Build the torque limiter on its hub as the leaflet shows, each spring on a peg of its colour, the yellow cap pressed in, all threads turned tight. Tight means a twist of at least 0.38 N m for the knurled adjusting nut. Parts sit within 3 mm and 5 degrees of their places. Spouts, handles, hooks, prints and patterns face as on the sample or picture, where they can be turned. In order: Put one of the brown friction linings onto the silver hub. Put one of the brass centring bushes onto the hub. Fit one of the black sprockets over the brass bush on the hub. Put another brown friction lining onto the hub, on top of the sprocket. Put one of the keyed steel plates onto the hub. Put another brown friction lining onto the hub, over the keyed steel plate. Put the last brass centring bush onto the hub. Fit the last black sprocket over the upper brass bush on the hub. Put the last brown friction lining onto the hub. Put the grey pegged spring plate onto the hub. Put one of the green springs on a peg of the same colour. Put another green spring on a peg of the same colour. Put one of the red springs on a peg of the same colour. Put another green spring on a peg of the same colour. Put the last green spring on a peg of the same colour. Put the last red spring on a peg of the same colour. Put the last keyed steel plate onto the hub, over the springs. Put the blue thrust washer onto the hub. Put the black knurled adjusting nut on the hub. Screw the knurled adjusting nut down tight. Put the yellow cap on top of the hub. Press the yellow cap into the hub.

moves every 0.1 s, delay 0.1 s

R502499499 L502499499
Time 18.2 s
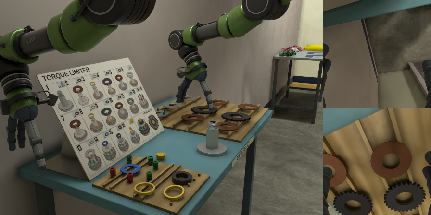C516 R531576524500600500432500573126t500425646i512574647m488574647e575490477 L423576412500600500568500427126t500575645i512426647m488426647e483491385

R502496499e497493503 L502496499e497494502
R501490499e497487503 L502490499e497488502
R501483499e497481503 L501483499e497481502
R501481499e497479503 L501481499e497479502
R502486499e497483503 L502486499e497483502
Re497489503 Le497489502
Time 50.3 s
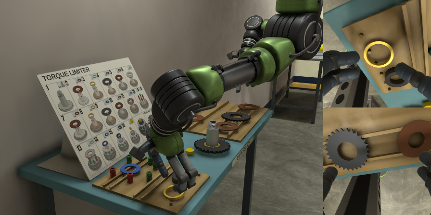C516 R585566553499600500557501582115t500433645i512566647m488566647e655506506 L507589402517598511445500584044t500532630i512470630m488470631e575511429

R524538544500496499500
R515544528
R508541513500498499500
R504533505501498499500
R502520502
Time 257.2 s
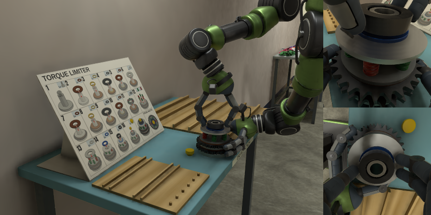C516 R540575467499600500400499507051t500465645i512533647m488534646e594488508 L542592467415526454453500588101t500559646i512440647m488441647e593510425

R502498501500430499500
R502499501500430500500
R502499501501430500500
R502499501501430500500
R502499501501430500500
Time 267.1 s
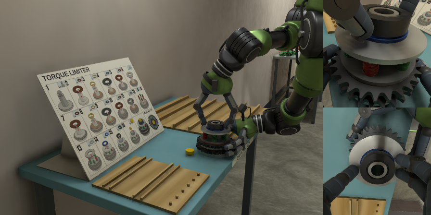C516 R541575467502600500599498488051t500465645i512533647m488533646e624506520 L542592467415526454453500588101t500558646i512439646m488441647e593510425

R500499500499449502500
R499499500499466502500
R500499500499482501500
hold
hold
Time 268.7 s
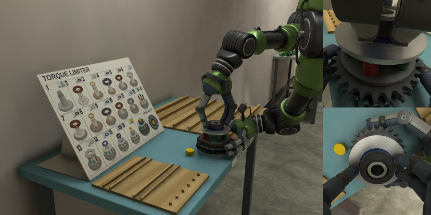C516 R541575467500600500590500544049t500466645i512532647m488532646e626508524 L542592467415526454453500588101t500558646i512439646m488441647e593510425

R500500500500523500500t500505500i500495500m500495500
R501500501501540500500t500502500i500498500m500498500
R501500501501553500500t500508499i500494499m500494499
R501500501501563501500t500513496i500490497m500490497
R501500501500568501500t500515496i500488497m500488497
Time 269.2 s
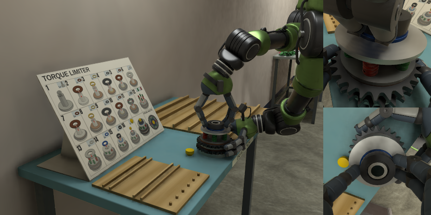C516 R541575467502600500599498490043t500469645i512529647m488529646e623506519 L542592467415526454453500588101t500558646i512439646m488441647e593510425

R501500501500570502500t500516496i500488497m500487497
R501499501501570501500
R501499501501570501500
R501499501501570500500
R501499501501570500500
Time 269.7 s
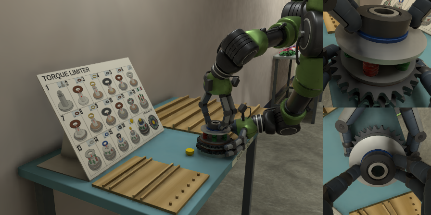C516 R541576467500600499546499411042t500470645i512529646m488529646e611498507 L542592467415526454453500588101t500558646i512439646m488441647e593510425

R501499501501570500500
R501499501501570500500
R501499501500570500500
R501499501500571500500
R501499502500571499500
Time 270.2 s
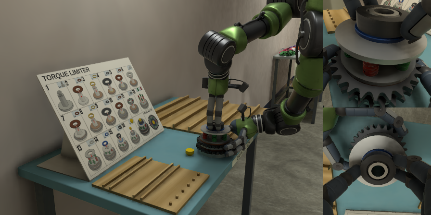C516 R541576467499600500460500408042t500470645i512529646m488529646e599488500 L542592467415526455453500588101t500558646i512439646m488441647e593510425

R501499501500571499500
R502499501499571499500
R502500501499571499500
R502500501499571500500
R501499501499571500500
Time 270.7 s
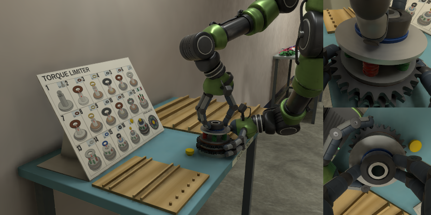C516 R541576466499600501400499494042t500470645i512529646m488529646e592487506 L542592467415526455453500588101t500558646i512439646m488441647e593510425

R501499501499571500500
R501499500498571500500
R501500500498571500500
R501499500498571500500
R501499500498571500500
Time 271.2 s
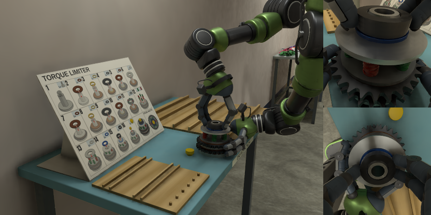C516 R541576466500600502432499574042t500470645i512529646m488529646e602496515 L542592467415526455453500588101t500558646i512439646m488441647e593510425

R501499500498571501500
R501499500499571501500
R501500500499571502500
R501499500499570502500
R501499500498562502500
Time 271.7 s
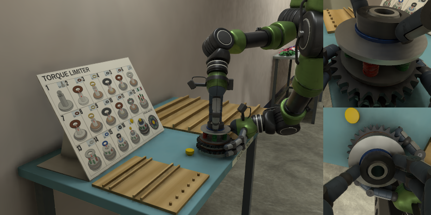C516 R540576467502600502525498597041t500470645i512529646m488529646e618505523 L542592467415526455453500588101t500558646i512439646m488441647e593510425

R501499499498552502500
R501499499498534502500
R501499499499518502500
hold
hold
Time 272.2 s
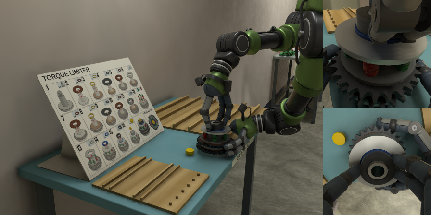C516 R540576467501600500574499567041t500470645i512529646m488529646e625508525 L542592467415526454453500588101t500558646i512439646m488441647e593510425

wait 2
Rt500508498i500493499m500493499
R501498500t500501500i500499500m500499500
Rt500499500i500501500m500501500
R501498500500499500500t500498500i500503500m500503500
R501499500500490500500t500497500i500503500m500503500
R502499500500478500500
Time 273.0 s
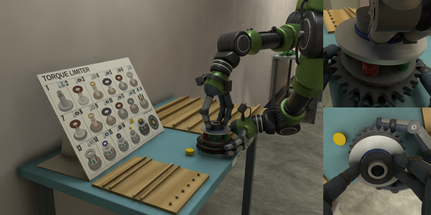C516 R540575466500600500574500568046t500468645i512531647m488531647e625508525 L542592467415526454453500588101t500558646i512439646m488441647e593510425

R502499501500461500500i500502500m500502500
R502499501500447500500
R501499500499438500500
R501499499499434500500m500501500
R501499499499432500500
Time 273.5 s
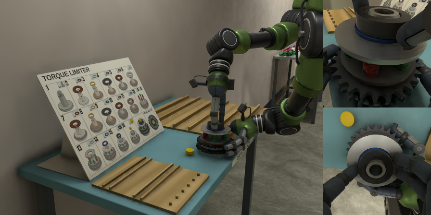C516 R541576467500600501511499599051t500465645i512533647m488533647e618505523 L542592467415526454453500588101t500558646i512439646m488441647e593510425

R501499500499432500500 Lt500485501i500514502m500513501
R501499500499432500500
R502498500499433499500
R502498500499433499500
R502498501500433499500
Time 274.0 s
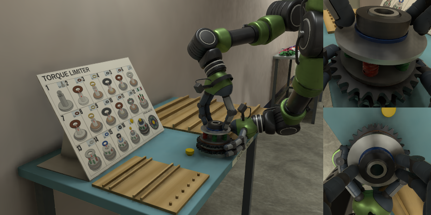C516 R541576467499600500424499565051t500465645i512533647m488533647e602497516 L542592467415526454453500588101t500558646i512439646m488441647e593510425

R502499501500433499500
R502498501500433499500
R502498501500433499500
R502498501500433499500
R502498501501433500500
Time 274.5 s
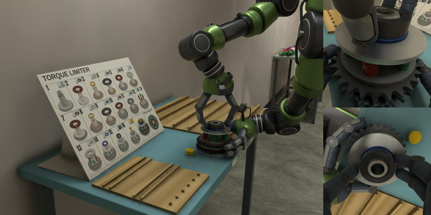C516 R541576467500600500401500485051t500465645i512533647m488533647e593487507 L542592467415526454453500588101t500558646i512439646m488441647e593510425

R502499501501435500500
R502499501501442500500
R501499501501452500500
R502499501501469500500
R502499500500484500500
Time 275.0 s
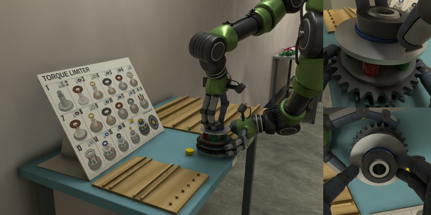C516 R541575467500600500444500417051t500465645i512534647m488533647e594485500 L542592467415526454453500588101t500558646i512440647m488441647e593510425

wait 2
R501499501500500500500
hold
R501499500t500505500i500495500m500495500
hold
Rt500505500i500495500m500499500
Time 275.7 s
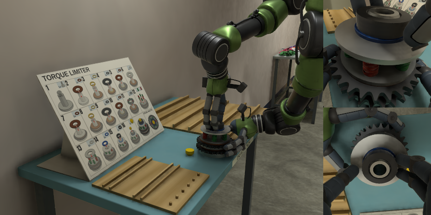C516 R541575467500600500451500413048t500467645i512532647m488533647e596486500 L542592467415526454453500588101t500558646i512439647m488441647e593510425

R502500500t500505500i500501500m500501500
R502500500500506500500t500504499i500496499m500496499
R502500500500517500500t500515496i500487497m500487497
R502500500500534500500t500524491i500479494m500479494
R502499500500551500500t500527490i500477494m500477494
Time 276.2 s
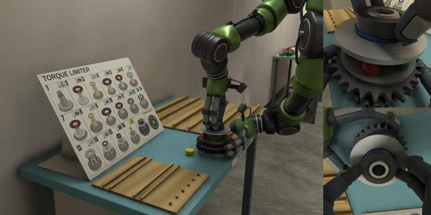C516 R541576467500600500446500416043t500471645i512530646m488531646e595485499 L542592467415526454453500588101t500558646i512439647m488441647e593510425

R502499500500563500500t500527490m500477494
R501499500500569500500i500478494
R502499500500566500500
R502499500500558500500
R502499501499543500500
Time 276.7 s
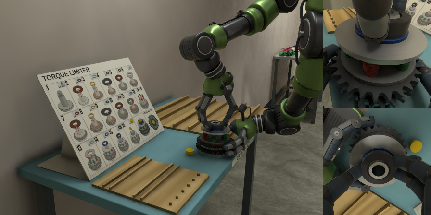C516 R541576466500600500402500483040t500472645i512529646m488530646e592485505 L542592467415526455453500588101t500558646i512440647m488441647e593510425

R502499501499525499500
hold
hold
R502499501500501500500
hold
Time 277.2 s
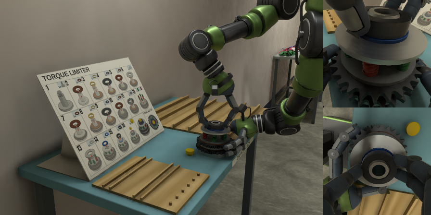C516 R541576466500600500402500521040t500472645i512529646m488530646e595490510 L542592467415526455453500588101t500558646i512440647m488441647e593510425

hold
R501499501500506500500
R501499501500513500500
R502499501500518500500
R502499501500519500500
R502499501500520500500
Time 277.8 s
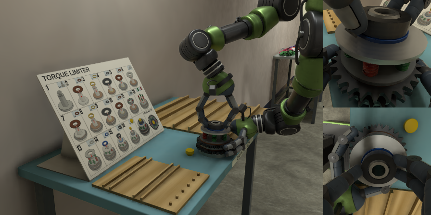C516 R541576466500600500406500534040t500472645i512529646m488530646e597492512 L542592467415526455453500588101t500558646i512440647m488441647e593510425

R501499501500520500500
R501499501500520500500
R501499501500520500500
R502499501500520500500
R502499501500521500500
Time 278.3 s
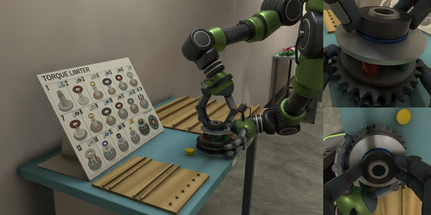C516 R541576466500600500419500558040t500472645i512529646m488530646e601496515 L542592467415526455453500588101t500558646i512440647m488441647e593510425

R502499501500521500500
R501499501500521500500
R501499501500520501500
R501499501500520501500
R501499501500520501500
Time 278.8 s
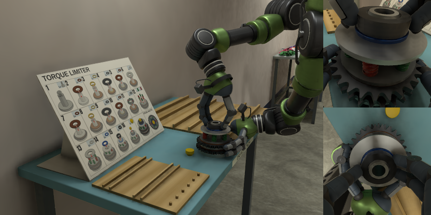C516 R541576466501600500436500577040t500472645i512529646m488530646e604498517 L542592467415526455453500588101t500558646i512440647m488441647e593510425

R501499501499520500500
R501499501499520500500
R501499501500520500500
R501499501500517500500
R501499501500512501500
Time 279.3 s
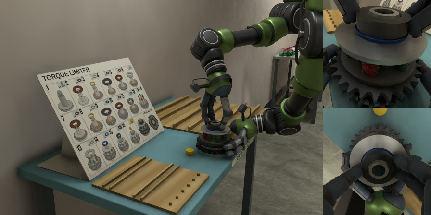C516 R541576466500600500460500592040t500472645i512529646m488530646e609501520 L542592467414526455453500588101t500559646i512440647m488441647e593510425

R501499501500509501500
R502499501500508501500
R502499501500507500500
R501499501500508500500
R501499501500511500500
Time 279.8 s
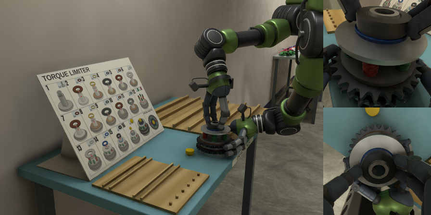C516 R541576466500600500474500597040t500472645i512529646m488530646e612503521 L542592467415526455453500588101t500559646i512440647m488441647e593510425

R501499500500515500500
R501499500500518500500
R501499500499519501500
R502499501499514501500
hold
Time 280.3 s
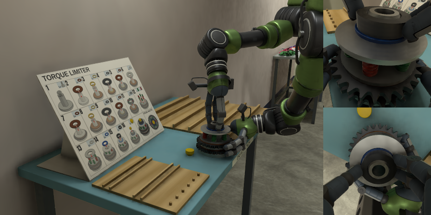C516 R541576466501600500493500600040t500472645i512529646m488530646e615504522 L542592467414526455453500588101t500559646i512440647m488441647e593510425

hold
hold
R502499500500501500500
hold
hold
hold
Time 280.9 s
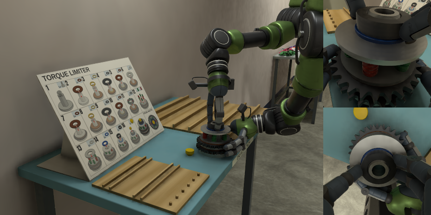C516 R541576466500600500500500600040t500472645i512529646m488530646e616505523 L542592467415526455453500588101t500559646i512440647m488441647e593510425

hold
R501499501500501500500
R501499501500505500500
R501499501500510500500
R501499501500513500500
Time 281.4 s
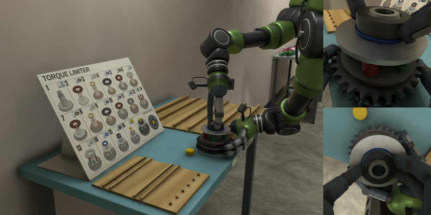C516 R541576466500600500502500600040t500472645i512529646m488530646e616505523 L542592467415526455453500588101t500559646i512440647m488441647e593510425

R501499501500515500500
R501499501500516500500
R501499501500516500500
R501499501500516501500
R501499501500516501500
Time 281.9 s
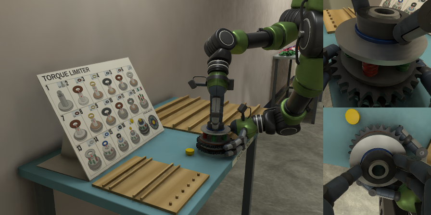C516 R541576466501600500523499597040t500472645i512529646m488530646e619506524 L542592467414526455453500588101t500559646i512440647m488441647e593510425

R501499501499516501500
R501499501499516500500
R501499500500513500500
R501499500500510500500
R501499500500507500500
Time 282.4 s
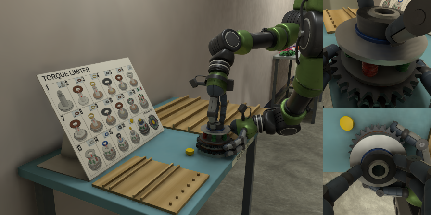C516 R540576466500600500541500591040t500472645i512529646m488530646e622507524 L542592467414526455454500589101t500559646i512440647m488441647e593510424

R501499501500507500500
R501499501500506501500
R501499501500507501500
R501499501500509500500
R501499501500512500500
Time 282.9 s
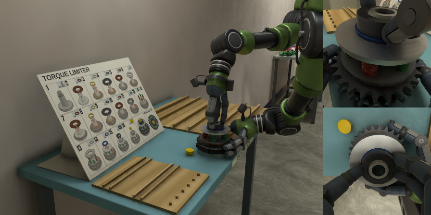C516 R540576466500600500549500587040t500472645i512529646m488530646e623507525 L542592467414526455454500589101t500559646i512440647m488441647e593510425

R501499501500515500500
R501499501500516501500
R501499501500516500500
R501499500499516500500
hold
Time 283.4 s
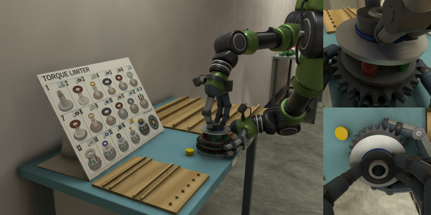C516 R540576466500600500566499575040t500472645i512529646m488530646e624507525 L542592467414526455454500589101t500559646i512440647m488441647e593510424

R501499500500507501500
hold
hold
hold
hold
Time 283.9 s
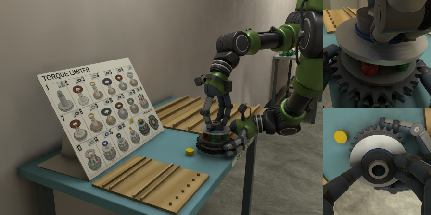C516 R540576466500600500570500571040t500472645i512529646m488530646e625507525 L542592467414526455453500588101t500559646i512440647m488441647e593510424

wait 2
R501499501t500521493i500482495m500482495
Rt500508498i500493499m500493499
R501498501t500499500i500501500m500501500
R501498501500499500500t500498500i500502500m500502500
R501499501499491500500t500497500i500503500m500503500 Li500512501
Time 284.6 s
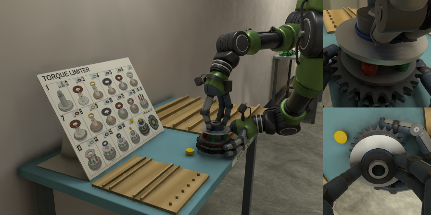C516 R540576466500600500570500571043t500470645i512530647m488531647e625508525 L542592467414526455453500588101t500559646i512440647m488441647e593510425

R501499501500480500500i500503500m500503500
R502500501500465500500t500498500
R502499500500452500500m500501500
R502499500499444500500
R501499499499440500500m500499500
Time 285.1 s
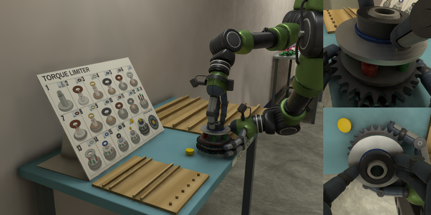C516 R541576467500600501536499593050t500467645i512533647m488534647e622507524 L542592467415526454453500588101t500559646i512440647m488441647e593510425

R501499499499439500500
R501499500499438500500
R502498500499438500500
R502498500500438499500t500499500
R502499500500439499500
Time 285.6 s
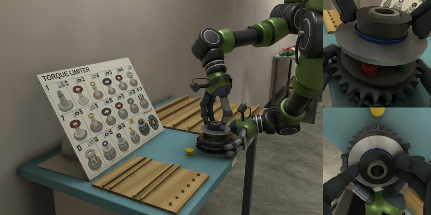C516 R541576466499600500452499588049t500467645i512533647m488533647e610501520 L542592467415526454453500588101t500559646i512440646m488441647e593510425

R502499501500440499500
R502499501500447499500
R502498500500457499500t500499501
R502498500500472500500
hold
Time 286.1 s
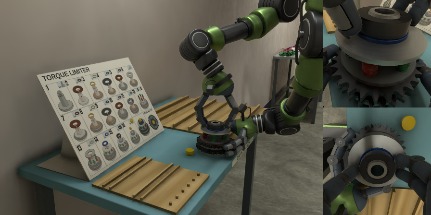C516 R541576466500600500404500527051t500465645i512533647m488533647e595491510 L542592467415526454453500588101t500559646i512440646m488441647e593510425

R502499501500495500500
hold
hold
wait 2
R502500500t500505500i500496500m500496500
Ri500495500m500495500
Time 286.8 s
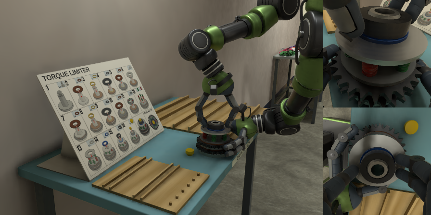C516 R541575467500600500403500523050t500466646i512533647m488533647e595490510 L542592467415526454453500588101t500559646i512440646m488441647e593510425

R502501500t500505500i500495500m500495500
R502500500t500506500i500499500m500495500
Rt500510497i500493498m500493498
Rt500520493i500484496m500485496
Rt500528488i500477493m500478493
